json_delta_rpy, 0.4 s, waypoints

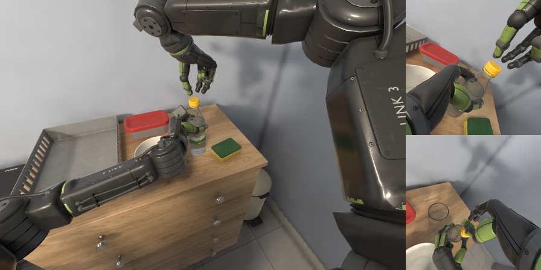R 544 -190 237, 0 0 -100, 41 -91 0, 18, tips 25 33 122, 25 62 124, 7 69 125, -10 42 57, -22 41 51. L 541 -189 127, 38 -86 -34, -91 -41 -1, 47, tips 17 -14 124, 24 -75 125, 7 -77 124, -10 -43 56, -22 -42 50. Camera 102 -33 460, 72 -29 -64, -37 -93 0

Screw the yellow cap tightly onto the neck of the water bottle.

{"right": {"position": {"x": -2.9, "y": 0.3, "z": 1.6}, "rotation": {"roll": 0.1, "pitch": 0.1, "yaw": 16.4}, "grip": 0.47, "thumb": {"thumb_x": -9.0, "thumb_y": -16.2, "thumb_z": 2.8}, "index": {"index_x": -0.5, "index_y": 14.2, "index_z": 1.5}, "middle": {"middle_x": -0.1, "middle_y": 7.8, "middle_z": 0.5}, "ring": {"ring_x": 0.0, "ring_y": -1.1, "ring_z": 7.2}, "little": {"little_x": 1.0, "little_y": -1.5, "little_z": 4.6}}, "left": {"position": {"x": 0.0, "y": 1.3, "z": -5.1}, "rotation": {"roll": 0.3, "pitch": 0.5, "yaw": 0.2}, "grip": 0.33, "thumb": {"thumb_x": -2.0, "thumb_y": -26.0, "thumb_z": -5.0}, "index": {"index_x": -2.3, "index_y": 14.5, "index_z": -3.0}, "middle": {"middle_x": -1.0, "middle_y": 10.8, "middle_z": -2.7}, "ring": {"ring_x": -0.2, "ring_y": 0.5, "ring_z": 0.5}, "little": {"little_x": 0.4, "little_y": 0.0, "little_z": 0.0}}}
